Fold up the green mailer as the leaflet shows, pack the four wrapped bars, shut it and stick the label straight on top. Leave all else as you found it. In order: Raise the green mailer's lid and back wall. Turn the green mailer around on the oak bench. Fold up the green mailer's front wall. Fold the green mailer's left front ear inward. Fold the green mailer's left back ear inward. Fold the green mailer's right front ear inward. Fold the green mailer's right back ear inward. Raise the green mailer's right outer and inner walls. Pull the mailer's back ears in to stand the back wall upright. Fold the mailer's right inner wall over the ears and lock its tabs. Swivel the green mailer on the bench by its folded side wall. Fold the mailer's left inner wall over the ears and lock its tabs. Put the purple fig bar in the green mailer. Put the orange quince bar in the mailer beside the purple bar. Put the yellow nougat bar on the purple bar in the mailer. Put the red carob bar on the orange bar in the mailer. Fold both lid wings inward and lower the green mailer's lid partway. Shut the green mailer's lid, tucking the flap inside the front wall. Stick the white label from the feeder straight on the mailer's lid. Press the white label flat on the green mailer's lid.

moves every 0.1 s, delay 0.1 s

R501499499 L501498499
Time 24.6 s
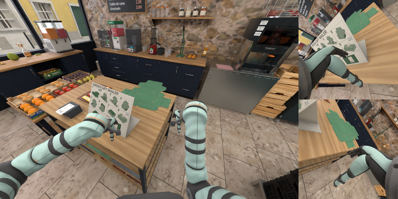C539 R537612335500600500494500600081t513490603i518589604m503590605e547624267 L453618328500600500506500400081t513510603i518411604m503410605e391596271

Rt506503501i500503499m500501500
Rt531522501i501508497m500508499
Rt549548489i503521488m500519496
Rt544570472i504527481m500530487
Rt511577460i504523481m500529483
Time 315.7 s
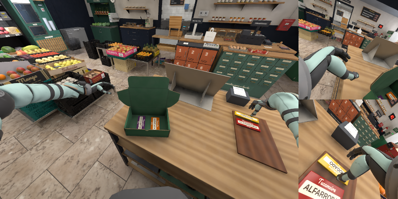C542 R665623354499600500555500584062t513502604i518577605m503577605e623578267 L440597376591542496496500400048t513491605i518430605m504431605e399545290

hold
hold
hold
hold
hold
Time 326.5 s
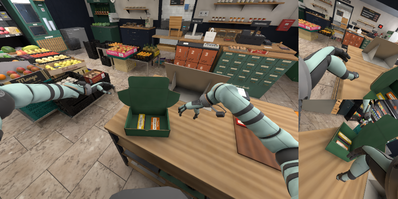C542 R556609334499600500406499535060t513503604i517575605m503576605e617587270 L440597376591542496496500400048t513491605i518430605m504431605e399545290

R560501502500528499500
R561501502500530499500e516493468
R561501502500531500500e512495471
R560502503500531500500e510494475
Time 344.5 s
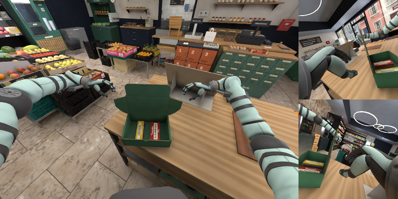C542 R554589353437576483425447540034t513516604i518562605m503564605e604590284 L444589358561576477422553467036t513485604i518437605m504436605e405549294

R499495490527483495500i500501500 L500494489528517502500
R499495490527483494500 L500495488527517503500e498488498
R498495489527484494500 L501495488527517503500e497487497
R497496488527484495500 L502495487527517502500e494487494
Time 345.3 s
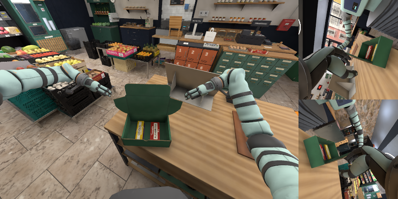C542 R553586345448582524419462455037t513515604i518564605m503565605e602591284 L444586351554582518424538552037t513486604i518436605m504436605e398538288

R497497488526483494500e494507499 L501496487527517502500
R497498488526483494500 L501496487527516502500
R498498489525485495500 L501497488525515502500
R498498493515491497500 L501498492515510502500
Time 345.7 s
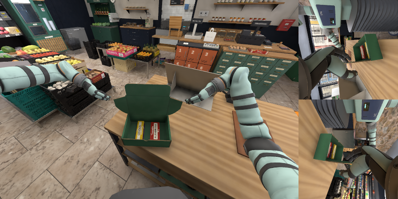C542 R552585341446572544432494426037t513515604i518564605m503565605e601594283 L444585347558572538440506580037t513486604i518436605m504436605e392533282

R499498497
R500499499500499500500
hold
hold
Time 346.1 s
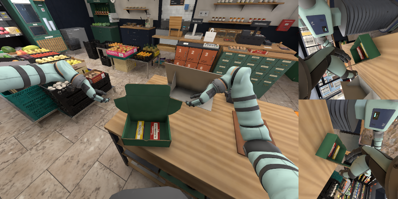C542 R551585340445568549439506421037t513515604i518564605m503565605e601595283 L445585345560568542447494585037t513486604i518436605m504436605e390532280

hold
L500498497
R500498498
hold
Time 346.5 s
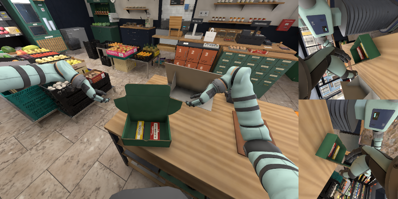C542 R551585339444568548439506421037t513515604i518564605m503565605e601595282 L445585345560568542447495585037t513486604i518436605m504436605e390532280

hold
R492505503498499500500 L509505500499500500500
R484512506497498501500 L518512501498500500500
R482513505498498500500 L520514501498501500500
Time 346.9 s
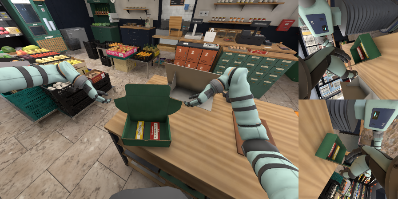C542 R549587341444568546440504420037t513515604i518564605m503565605e600595283 L448587345560568541447495585037t513486604i518436605m504436605e391533281

R483512503499499500500 L518512500
R483511501500499500500 L517511499500501500500
R484510500 L516510498
R491505499 L509505498
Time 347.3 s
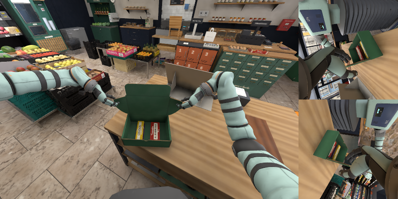C542 R541593342443569544442503419037t513515604i518564605m503565605e593599285 L456593346561569539448497586037t513486604i518436605m504436605e394536285

L503501499
R500499499
R500499499 L500498499
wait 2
R500498499500499500500
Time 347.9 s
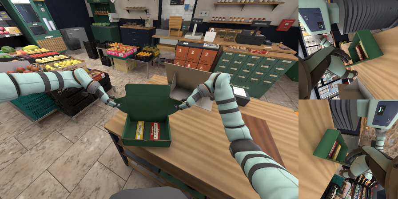C542 R540594342443569544442503419037t513515604i518564605m503565605e591600285 L457594346561569539448497586037t513486604i518436605m504436605e395537286

L500498499
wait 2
Rt500503500i500498500m500498500 Lt500497500i500502500m500503500
Rt500505500i500496500m500495500 Lt500495500i500505500m500505500
Ri500496500 Lt500495500
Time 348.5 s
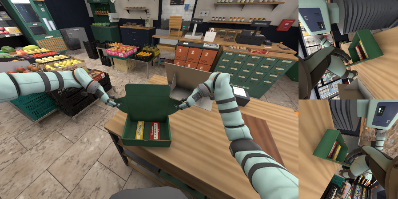C542 R540594342442569543442503418036t513515604i518564605m503564605e591600285 L457594346561569539448497586036t513485604i518436605m504436605e395537286

Rt500504500i500496500m500496500 Lt500495500i500505500m500505500
Rt500503500i500496500m500496500 Lt500496500i500505500m500505500
Rt500503500i500496500m500496500 Lt500496500m500505500
Rt500503500i500496500m500496500 Lt500496500i500505500m500505500
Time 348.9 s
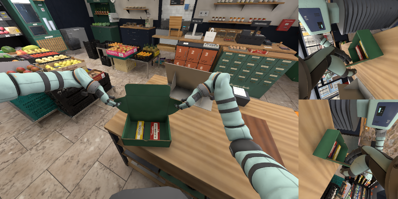C542 R540594342442569543442503418026t513520604i518559605m503559605e592600285 L457594346561569539448497586025t513480605i518442605m504442605e395537286

Rt500504500i500496500m500495500 Lt500496500i500505500m500505500
Rt500504500i500496500m500496500 Lt500496500i500505500m500505500
Rt500504500i500496500m500495500 Lt500495500i500505500m500505500
Rt500504500i500496500m500495500 Lt500495500i500505500m500505500
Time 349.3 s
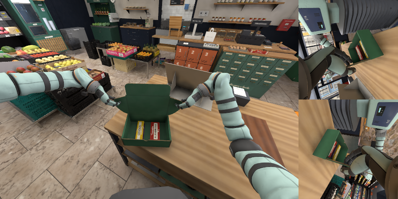C542 R540594342442569543442503418017t513524604i518554605m503553605e591600285 L457594346561569539448497586015t513475605i518448605m504448605e395537286

Rt500504500i500496500m500495500 Lt500495500i500505500m500506500
Rt499504500i500496500m500495500 Lt499500500i500505500m500501500
Rt499500500i500495500m500495500 Li500505500
Rt500499500i500495500m500500499 Lt500492498i500504499m500505498
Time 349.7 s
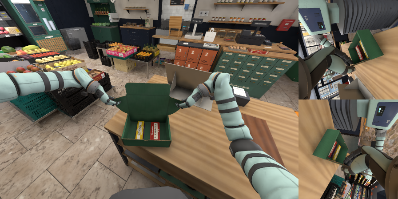C542 R540594342442569543442503418009t513528605i518549605m503548605e592600285 L457594346561569539448497586007t513472605i518454606m504451607e395537286

Ri500495500m500500499 Lt502479492i499511494m500509496
Rt500501500i500496500m500498499 Lt504469485i498517490m500513494
Rt501514496i499493497m500494499 Lt504469483i498518489m500515492
Rt503526489i499487492m501490496 Lt504471484m501515492
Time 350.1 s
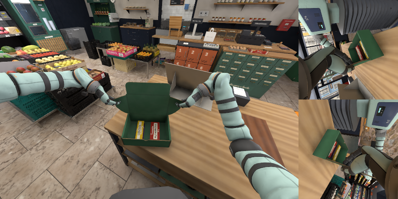C542 R540594342442569543442503418007t513526605i518544606m503548605e591600285 L457594346561569539449497586000t513468604i518458604m503452606e395537286

Rt504533483i498482489m501487494 L500498499501500500500
Rt504529484m501487493
Rt505529485m500487493 L500498498500500500500
Rt505528485
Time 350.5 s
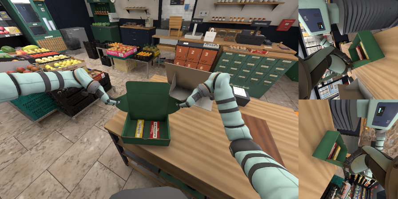C542 R540594342442569543443503418000t512532603i517541604m504546605e591600285 L457594346561569539449496586000t512467603i518458604m500453605e395537286

L499498499
hold
hold
hold
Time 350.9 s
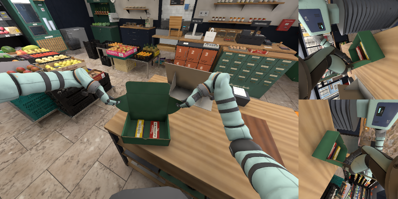C542 R539594342442569543443503418000t513532603i518541604m508545605e591600285 L457594346561569539449497586000t512467603i518458604m500453606e396537286

Rm497487492 Lm504515492
hold
hold
Rt507528485i498484491m501487493
hold
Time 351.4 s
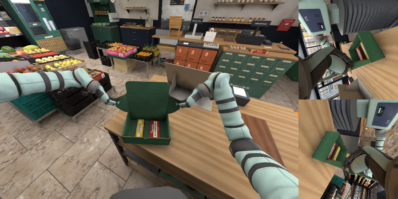C542 R539594342442569543443503418000t511532603i518540603m502545605e591600285 L457594346561569539449497586000t512467603i518458604m503454605e396537286

hold
R498498500498509500500e491508498 L502498500498492500500
R495498502497517501500 L504498501496484500500
R493498500499521501500 L506498499498480500500e490492490
R491499499501523500500 L508499498501478500500e489490486
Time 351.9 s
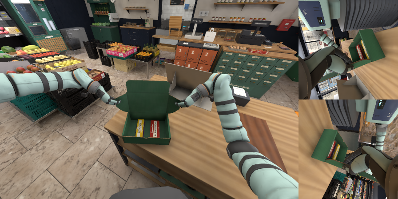C542 R539594343447570548433501426000t512532603i518541604m502545605e589603284 L458594347557570543440500580000t512467603i518458604m503454605e394537285

R489500499501524499500 L511500498501476501500
R487501500499525499500 L513500498500475501500
R486502501498525499500e476516491 L515501499499475501500t504471484m501511493
R484502502499525499500 L517502499498475501500
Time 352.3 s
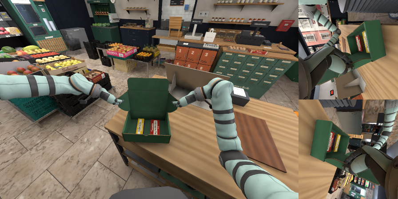C542 R535594344468571563411501454000t513532604i518541604m502544605e582611280 L461594347537571560416498554000t512467603i518458604m503456605e390531280

R483502501499525500500 L518501499498476500500
R483502500498523501500 L519501498498477500500
R483502500498520501500 L518501498498480500500
R485502499498516501500e491503498 L516501498498484500500m500509495
